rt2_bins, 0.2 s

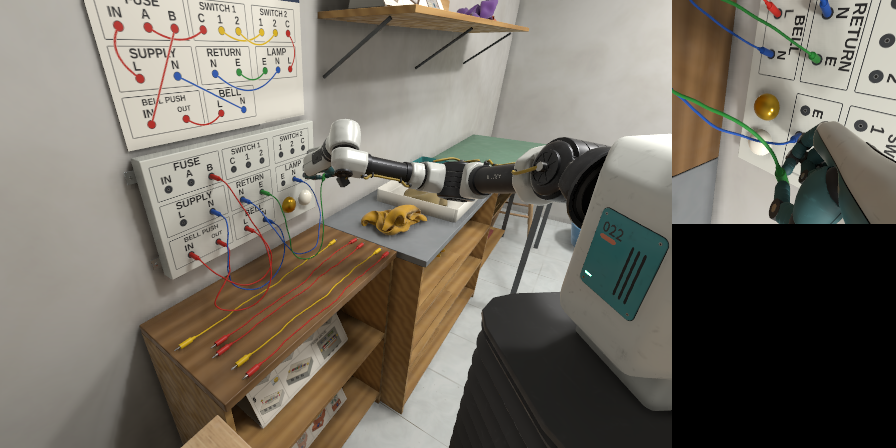R 421 -656 1058, -24 -74 -62, 97 -15 -20, 1, tips 18 34 106, 18 57 108, 7 44 63, -10 43 57, -22 42 51. Base. Camera 423 307 1404, -4 -88 -47, -100 4 0

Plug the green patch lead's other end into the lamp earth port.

0 148 134 135 133 134 168 255 128 128 128 128 128 128 128 129 127 128 128 128 128 128 128 128 128 128
